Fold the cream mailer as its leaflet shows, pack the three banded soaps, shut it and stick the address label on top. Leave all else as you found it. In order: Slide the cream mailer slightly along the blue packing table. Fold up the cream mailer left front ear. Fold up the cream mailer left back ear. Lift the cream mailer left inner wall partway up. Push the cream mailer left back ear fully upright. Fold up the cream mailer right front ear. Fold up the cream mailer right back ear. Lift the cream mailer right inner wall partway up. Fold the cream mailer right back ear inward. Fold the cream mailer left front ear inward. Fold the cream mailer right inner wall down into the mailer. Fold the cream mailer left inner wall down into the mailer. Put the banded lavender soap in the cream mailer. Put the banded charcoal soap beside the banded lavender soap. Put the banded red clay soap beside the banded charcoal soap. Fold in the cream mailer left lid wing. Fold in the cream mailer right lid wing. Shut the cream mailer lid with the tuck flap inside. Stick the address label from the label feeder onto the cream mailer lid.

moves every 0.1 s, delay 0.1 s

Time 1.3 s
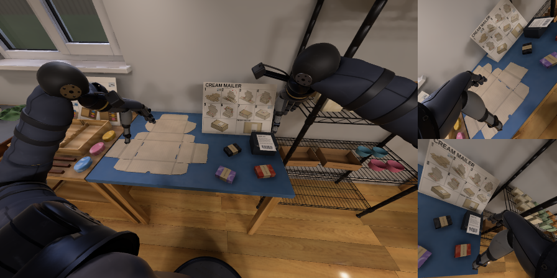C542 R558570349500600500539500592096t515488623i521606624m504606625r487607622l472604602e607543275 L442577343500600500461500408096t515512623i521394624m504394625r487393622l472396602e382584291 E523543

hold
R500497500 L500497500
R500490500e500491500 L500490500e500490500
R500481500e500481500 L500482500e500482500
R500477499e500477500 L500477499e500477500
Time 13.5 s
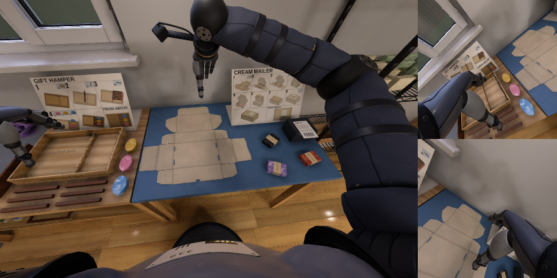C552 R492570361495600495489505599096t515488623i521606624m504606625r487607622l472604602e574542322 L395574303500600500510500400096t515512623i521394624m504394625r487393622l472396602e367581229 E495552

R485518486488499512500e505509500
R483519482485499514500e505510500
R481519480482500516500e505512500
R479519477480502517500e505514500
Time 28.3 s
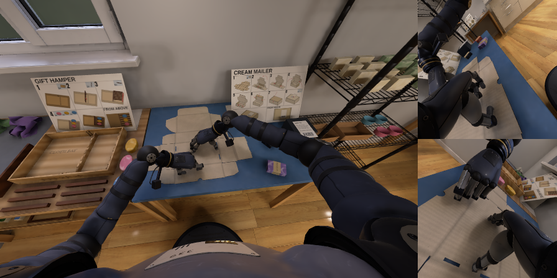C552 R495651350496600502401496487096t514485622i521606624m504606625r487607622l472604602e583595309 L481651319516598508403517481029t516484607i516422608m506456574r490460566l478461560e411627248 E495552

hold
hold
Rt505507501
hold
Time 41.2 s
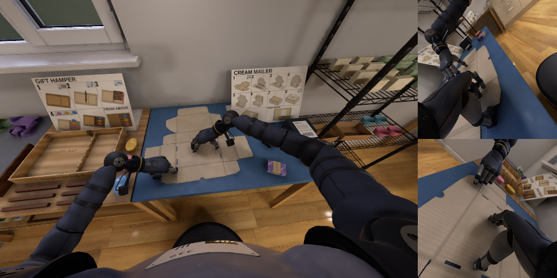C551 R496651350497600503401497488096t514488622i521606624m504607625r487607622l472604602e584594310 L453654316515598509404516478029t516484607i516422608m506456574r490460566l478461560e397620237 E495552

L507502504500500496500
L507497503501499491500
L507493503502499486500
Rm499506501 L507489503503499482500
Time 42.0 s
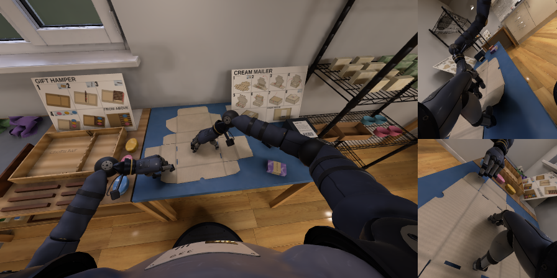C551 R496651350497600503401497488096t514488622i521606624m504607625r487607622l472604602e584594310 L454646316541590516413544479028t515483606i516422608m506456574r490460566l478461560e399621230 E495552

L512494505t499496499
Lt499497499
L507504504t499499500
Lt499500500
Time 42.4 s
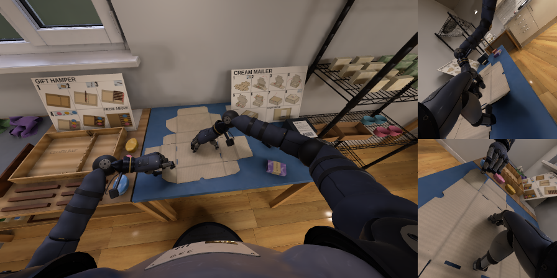C551 R496651350497600503401497488096t514488622i521606624m504607625r487607622l472604602e584594310 L456643316542589516413545478025t515480605i516422608m506456574r490460566l478461560e398621231 E495552

Lt500501501
Rm499506501 Lt500502501
hold
L510502504498501502500t499502501
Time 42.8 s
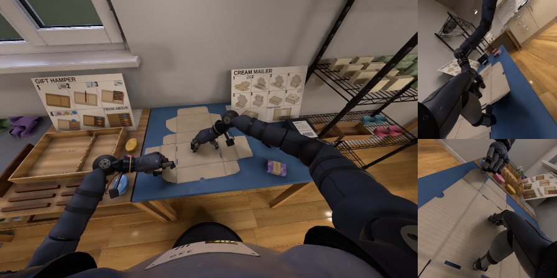C551 R496651350497600503401497488096t514488622i521606624m504607625r487607622l472604602e584594309 L456643316542589517413545478027t515482606i516422608m506456574r490460566l478461560e398621231 E495552

L516497505498501506500
L522495506497501509500
L525496506496500511500
Rm500506501 L528500507496500512500
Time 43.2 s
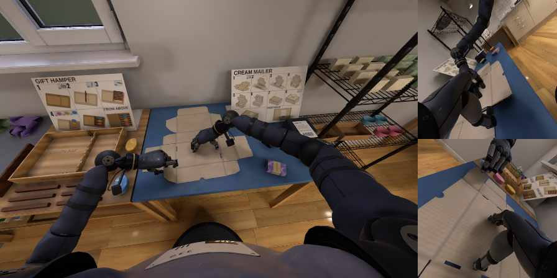C551 R496651350497600503401497488096t514488622i521606624m504607625r487607622l472604602e584594310 L460639317532594514409534478029t515484607i516422608m506456574r490460566l478461560e397620238 E495552

L528501508497500511500
L526500508498500508500
L526503507499500506500
Rm499505500 L524508507499500503500
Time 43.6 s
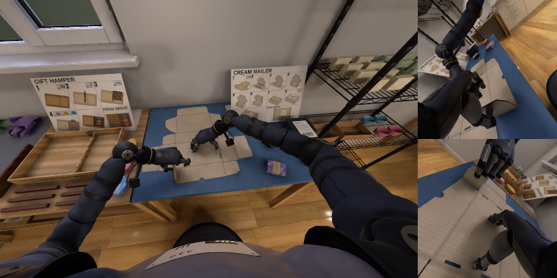C552 R496651350497600503401497488096t515488622i521606624m505607626r487607622l472604602e583594309 L471639318518598510405519477029t514484607i516422608m506456574r490460566l478461560e402622248 E495552

L521512506e518508506
L517514505t499500500
Rm498504500 L514516505
L511517504
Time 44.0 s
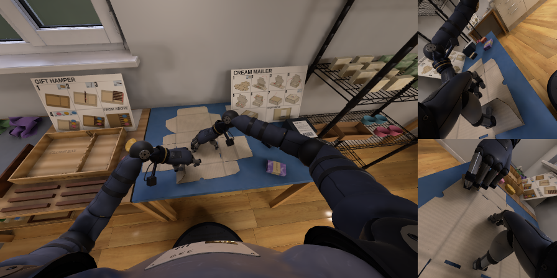C552 R496651350497600503401497488096t515488622i521606624m505607625r487607622l472604602e583594309 L480644320516598509404517477029t514484607i516422608m506456574r490460566l478461560e409625251 E495552

L508517504
L505515503t501500500
L503513503
L501509503
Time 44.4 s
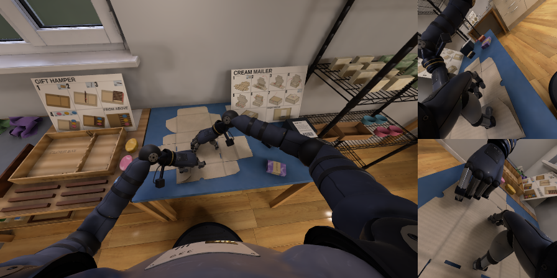C552 R496651350497600503401497487096t514488622i521606624m504607625r487607622l472604602e583594309 L484650320516598509404517477029t514484607i516422608m506456574r490460566l478461560e411627250 E495552

hold
Rm498503501
L499502502
hold
Lt501500500
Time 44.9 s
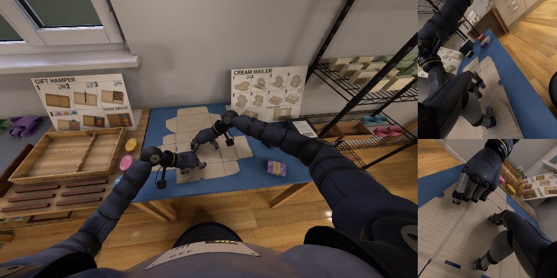C552 R496651350497600503401497487096t514488622i521606624m504607625r487607622l472604602e583594309 L484651320516598509404517477029t515483607i516422608m506456574r490460566l478461560e411627250 E495552

hold
L499503503
hold
hold
Rm499503502
hold
Rm499502502
Lt501501500
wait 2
L495489502
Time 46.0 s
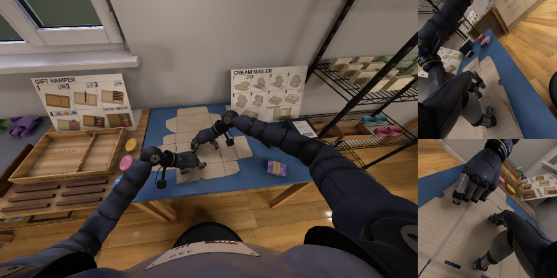C552 R496651350497600503401497487096t514488622i521606624m504607626r487607622l472604602e583594309 L484651320516598509404517477029t515484607i516422608m506456574r490460566l478461560e411627250 E495552

Rm499502501 L491476501
L484474501
L480480499
L475482499
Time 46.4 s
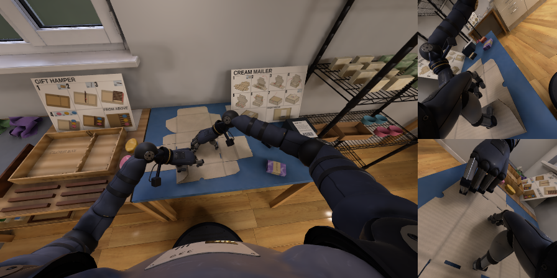C552 R496651350497600503401497487096t514488622i521606624m504607626r487607622l472604602e583594309 L479642320516598509404517477030t516484607i516422608m506456574r490460566l478461560e406624251 E495552

L473483500e484492497
Rm499502500 L468487510e485491501
L463493523e486489507
L461498536500499501500e489488514
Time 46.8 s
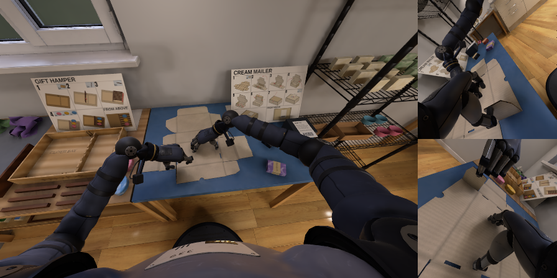C552 R496651350497600503401497487096t514488622i521606624m504607625r487607622l472604602e583594309 L467635321516598510404518477030t516484607i516422608m506456574r490460566l478461560e399620251 E495552

Rm499502501 L463502544502497501500e495490519
Rm499502502 L469509551504495502500
L477515554505493503500
L482519556506493503500
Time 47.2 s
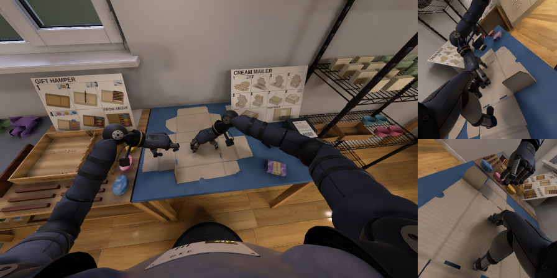C552 R496651350497600503401498487096t514488622i521606624m504607624r487607622l472604602e583594309 L453637339513598514405517472030t516484607i516422608m506456574r490460566l478461560e399616260 E495552

L483521556506494503500
Rm499502502 L483525553504496502500
L484528548
L488531534
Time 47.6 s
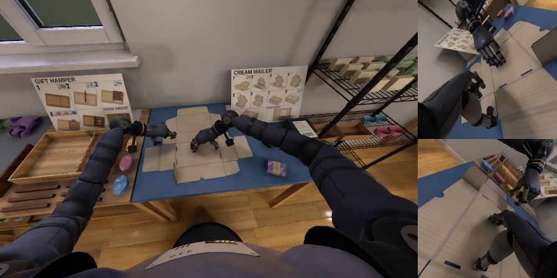C552 R496651350497600503401497487096t514488622i521606624m504607625r487607622l472604602e583594309 L445645361509597521407516467030t516484607i516422608m506456574r490460566l478461560e405614272 E495552

L493530520
L498522510
L500513505
L503507503
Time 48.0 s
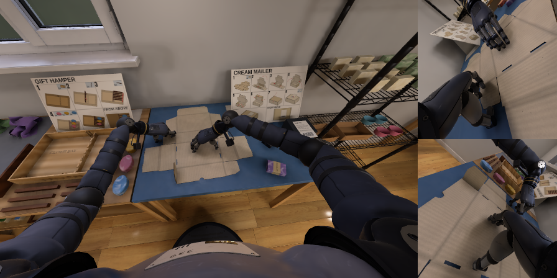C552 R496651350497600503401497487096t514488622i521606624m504607625r487607622l472604602e583594309 L443654369509597522407516467030t516484607i516422608m506456574r490460566l478461560e409613276 E495552

L506507502
L508507503
L510507503t501499500
R502523497 L510507503
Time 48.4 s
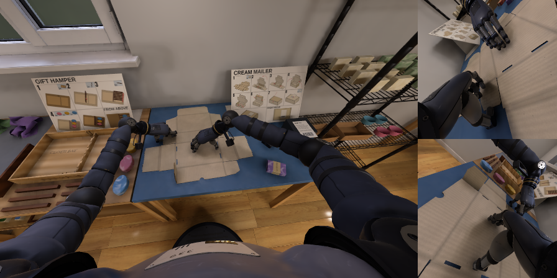C551 R496651350497600503401497487096t514488622i521606624m504606625r487607622l472604602e584594309 L444654369508597522407515466031t515486607i516422608m506456574r490460566l478461560e409613277 E495552

hold
L508508503t502496499
hold
R502523497 L509508503
Lt502495498
hold
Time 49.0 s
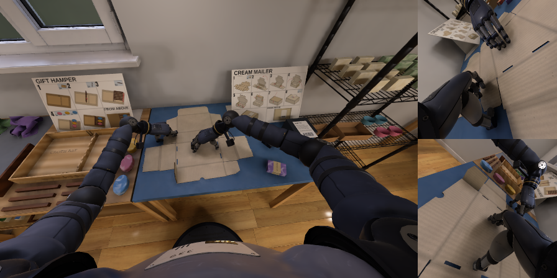C551 R496651350497600503401497488096t514487622i521606624m504606625r487607622l472604602e584594309 L444654369507597522407515467032t516486607i516422608m506456574r490460566l478461560e410613277 E495552

Rm500503501 Lt502494498
hold
Lt502493498
L509507502
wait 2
Lt502493498
hold
R502523497 L509507502t502493497
hold
Rm500503501 Lt502493497
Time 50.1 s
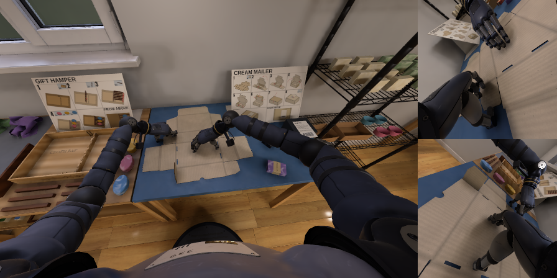C551 R496651350497600503401497488096t514487622i521606624m504606625r487607622l472604602e584594309 L444654369507597522407515467029t516484607i516422608m506456574r490460566l478461560e410613277 E495552

hold
hold
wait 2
L509502503501500494500t502495498
L508497502503500489500
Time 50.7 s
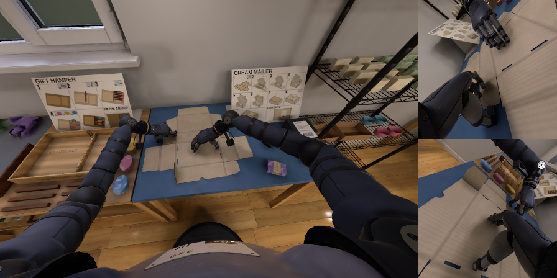C551 R496651350497600503401497488096t515487622i521606624m504606625r487607622l472604602e584594309 L444654369508597522407515467028t516483607i516422608m506456574r490460566l478461560e410613276 E495552

L508493502504500484500
L508489502505500482500t502495497
L508488502505500484500
L510489502504500487500t502496497
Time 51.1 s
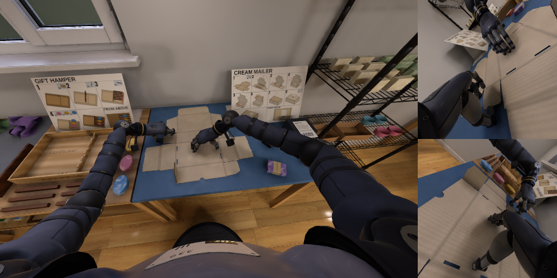C552 R496651350497600503401497488096t515487622i521606624m504606625r487607622l472604602e584594309 L444649369528592529412537469028t516483607i516422608m506456574r490460566l478461560e410616273 E495552

L513490503
Rm500504501 L515492503499500498500
L518493504497500503500t502499499
L521495505496500507500
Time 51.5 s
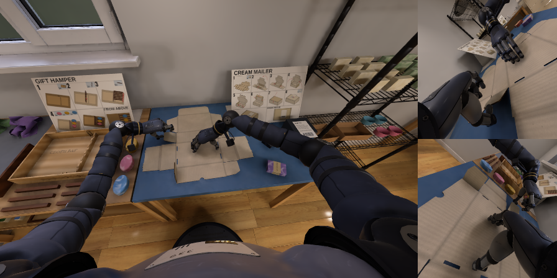C551 R496651350497600503401497488096t515487622i521606624m504606625r487607622l472604602e584594309 L446643370534589531415543469025t516480605i516422608m506456574r490460566l478461560e410615274 E495552

L525496505496500510500t503502500
L527500506495500512500t503503501
L529503506495501512500t503504501
Rm500504502 L529508506495500511500t502505502
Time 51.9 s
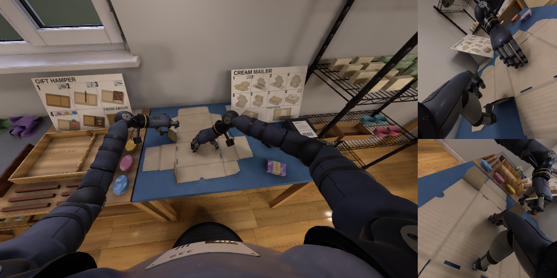C551 R496651350497600503401497488096t515487622i521606624m504606625r487607622l472604602e584594310 L454638371519595526409527468025t516479605i516422608m506456574r490460566l478461560e411612280 E495552

L529513506496500508500t502506502
R501523497 L528517505497500505500t502507502
L525521505t502508502
L520523505t501509501
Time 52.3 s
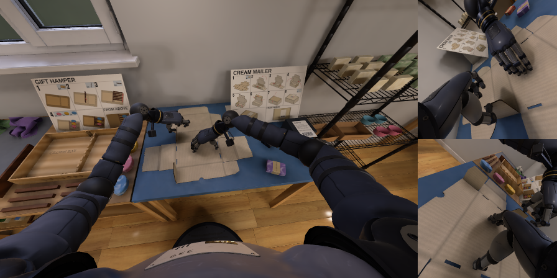C551 R495651350496600503401497488096t515488622i521606624m504607626r487607622l472604602e583594309 L465640373508597522407515467028t518483607i516422608m506456574r490460566l478461560e416611284 E495552

L518516505
Rm499504500 L514516504500500500500t499502500
L511518504t499500499
L508518504
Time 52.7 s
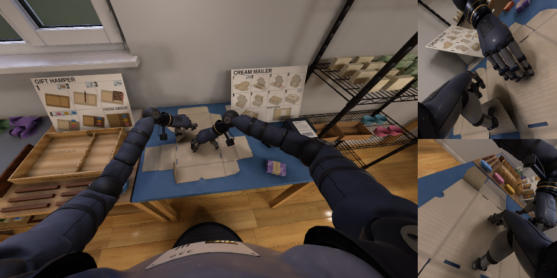C552 R496651350496600503401497488096t515488622i521606624m504607626r487607622l472604602e583594309 L472646374509597522407516467033t518488608i516422608m506456574r490460566l478461560e422613284 E495552

L505516503t499499499
L502513503t499499499
L501509503t499499499
Lt499499499
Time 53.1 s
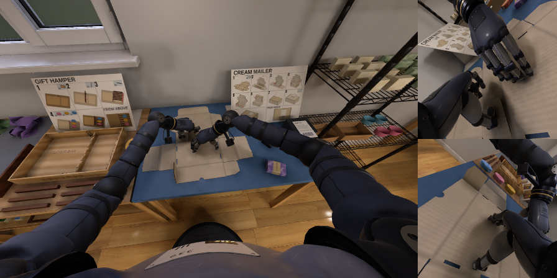C552 R496651350497600503401497488096t515488622i521606624m504607625r487607622l472604602e583594309 L474651374509597522407516467031t516486607i516422608m506456574r490460566l478461560e423614284 E495552

Lt499499499
Lt499499499
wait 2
Rm499503501
L497496502t501500500
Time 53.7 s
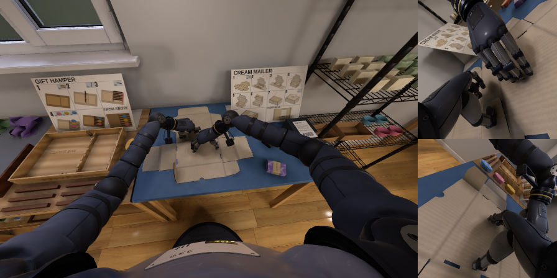C552 R496651350497600503401497488096t515488622i521606624m504607625r487607622l472604602e583594309 L474651374508597522407516467029t515484607i516422608m506456574r490460566l478461560e424614284 E495552

L494483502
L489475502
L482477500
L476482499
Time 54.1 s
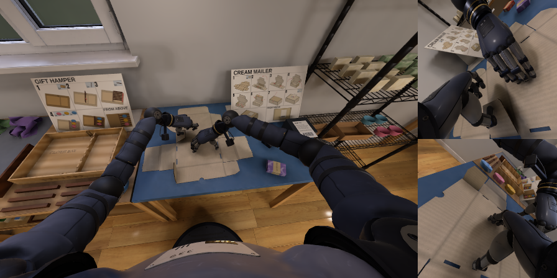C552 R496651350497600503401497488096t515488622i521606624m504606625r487607622l472604602e583594309 L470642373509597522407516467029t516484607i516422608m506456574r490460566l478461560e419612284 E495552

L473483499
L471486496
L468493491
L462499486
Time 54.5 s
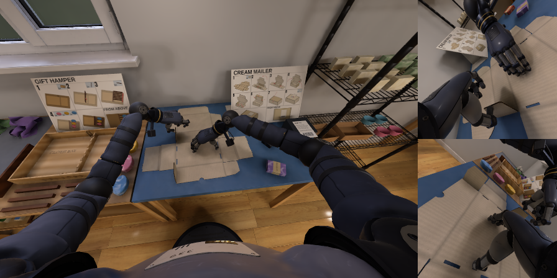C552 R496651350497600503401497488096t515488622i521606624m504606625r487607622l472604602e583594309 L458636370509597522407516467029t516484607i516422608m506456574r490460566l478461560e411611281 E495552

L457501482
L456504477498501499500
L458510472496503498500
Rm499504501 L462516469496504498500
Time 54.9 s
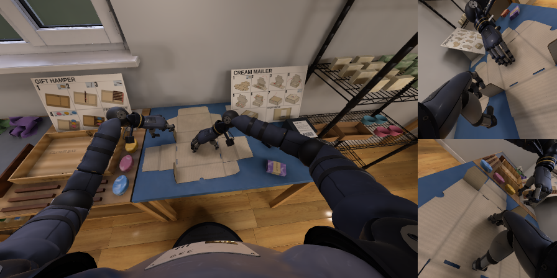C552 R496651350497600503401497488096t515488622i521606624m504606625r487607622l472604602e583594309 L441636359510597520407516468029t516484607i516422608m506456574r490460566l478461560e400611270 E495552

L465519467496504498500
L468523469495504498500
L472528474495504498500
L479531482
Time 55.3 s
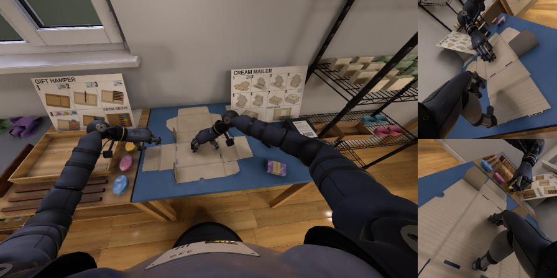C552 R496651350497600503401497488096t515488622i521606624m504606625r487607622l472604602e583594309 L428645345514598514405518473029t516484607i516422608m506456574r490460566l478461560e392612258 E495552

L487531491
L493524498
L498515502
L501509503
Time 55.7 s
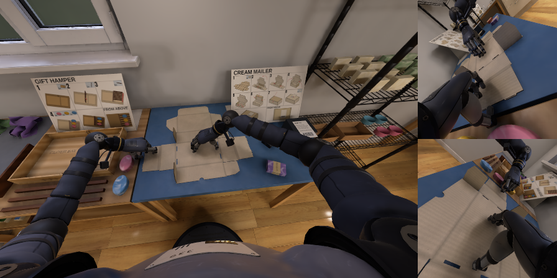C552 R496651350497600503401497488096t515488622i521606624m504606625r487607622l472604602e583594309 L424654342514598514405518473029t516483607i516422608m506456574r490460566l478461560e393613255 E495552

L505506503
L508506503t500501500
L508506504
Rm500504501 L506506503
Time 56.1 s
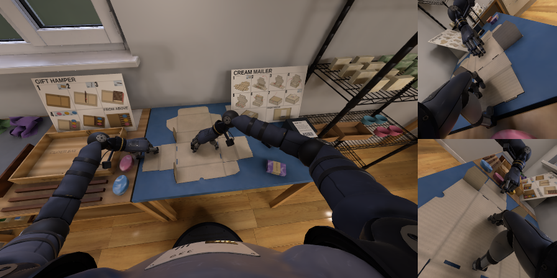C551 R496651350497600503401497488096t515488622i521606624m504606625r487607622l472604602e583594309 L426654342513598514405517473030t516485607i516422608m506456574r490460566l478461560e393614255 E495552

R501523497 L506507503499501499500
hold
L505507503t501498500
hold
Lt501497499
hold
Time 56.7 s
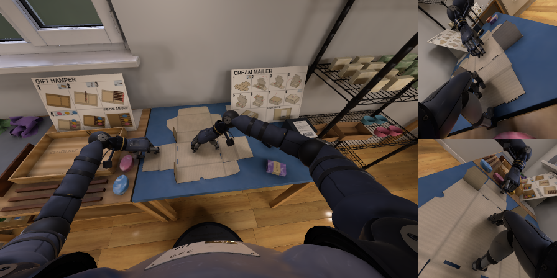C551 R496651350497600503401497488096t515487622i521606624m504606625r487607622l472604602e584594309 L426654342513598513405516474031t516485607i516422608m506456574r490460566l478461560e394614256 E495552

hold
Lt501496499
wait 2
Lt500496499
hold
Rm500505500 Lt500495499
hold
L505507503
Lt500495498
hold
Rm500505501
L506506503
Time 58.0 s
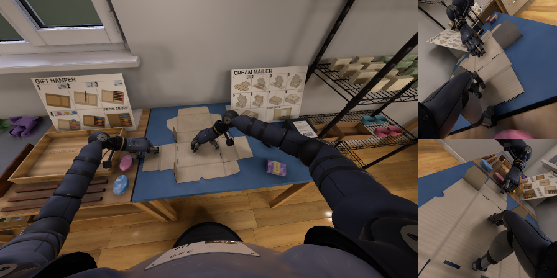C551 R496651350497600503401497488096t515487622i521606624m504606625r487607622l472604602e584594309 L426654342513598513405516474029t516484607i516422608m506456574r490460566l478461560e394614256 E495552

Lt500496499
hold
Rm500505502
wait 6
L506502504500500495500
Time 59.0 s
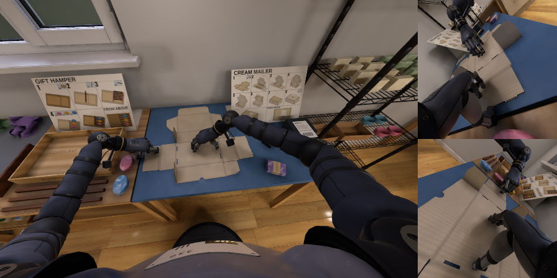C551 R496651350496600503401497488096t515487622i521606624m504606626r487607622l472604602e584594309 L426654342513598513405516474029t516484607i516422608m506456574r490460566l478461560e394614256 E495552

Rm499505500 L506498505501501492500
L507494505502501488500
L508492505504500485500
L509491504504500483500
